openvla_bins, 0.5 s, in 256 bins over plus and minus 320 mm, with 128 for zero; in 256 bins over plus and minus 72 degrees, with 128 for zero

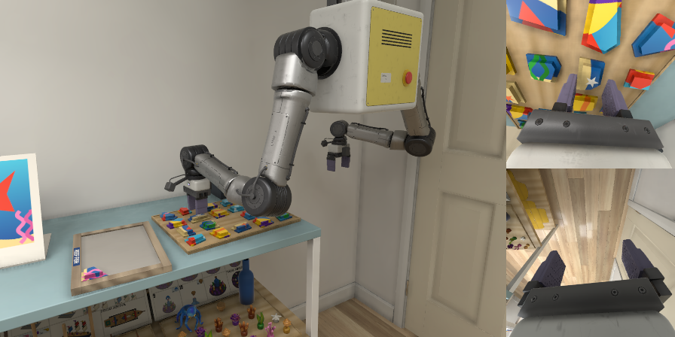R 389 -9 1531, 2 97 23, 77 -16 62, 94. L -184 130 1114, 1 98 22, -59 -17 79, 43. Base. Camera 1287, -2 -97 -23

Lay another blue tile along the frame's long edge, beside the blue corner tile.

128 128 128 128 128 128 255 128 129 128 128 128 128 118 128 128 128
